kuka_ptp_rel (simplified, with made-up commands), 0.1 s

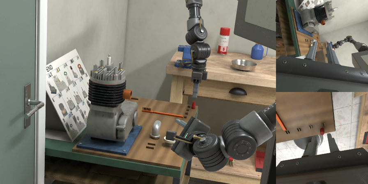R joints 38 85 -123 123 -7 -36 129, 102 -474 886, 0 1 -100, -53 -85 0, 32. L joints 55 45 -98 64 5 67 -67, 536 224 1031, 1 -100 -9, -53 -8 84, 30. Torso joints 931. Base. Camera 1110 1360 1542, -35 -89 -31, -94 34 8

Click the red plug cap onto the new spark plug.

R: PTP_REL {A1 -0.45, A2 -0.68, A3 -0.19, A4 -0.62, A5 0.76, A6 0.01, A7 -0.08}
